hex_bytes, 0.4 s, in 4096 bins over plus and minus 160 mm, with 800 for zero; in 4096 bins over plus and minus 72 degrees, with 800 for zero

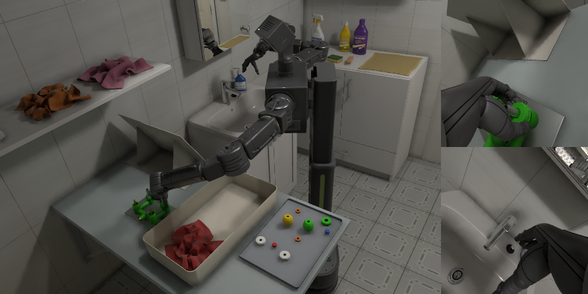R 81 831 2003, 0 100 0, -81 0 59, 81, tips 13 -10 103, 18 89 104, 3 90 105, -11 90 102, -24 88 86. L -344 983 1101, 1 100 -2, 42 -2 -91, 30, tips 14 -18 104, 20 -60 105, 5 -61 105, -8 -35 47, -18 -35 43. Base. Camera 1038, -6 55 83, 99 11 0

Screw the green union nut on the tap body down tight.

8068048008008008000008008008008008008008008008008008008008008008007F87F680380F800983CFB8008008008008008008008008008008008008008008007FF801801
